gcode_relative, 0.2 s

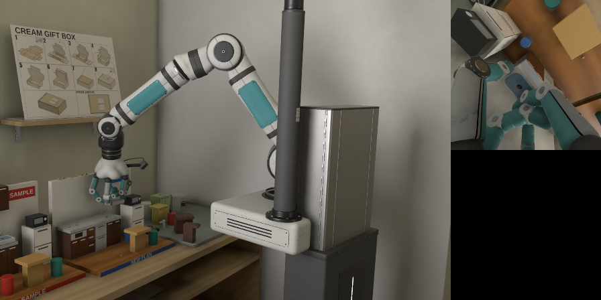R 538 271 157, 14 -12 -98, -10 99 -13, 41, tips 0 -41 148, -13 3 121, 10 20 135, -9 20 135, 20 7 93. Base. Camera -687 1110 534, 66 -74 -14, -74 -67 3

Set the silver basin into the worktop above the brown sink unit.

G91 G1 X4.7 Y10.1 Z-14.5 A0.0 B-0.4 C1.7 S25.5
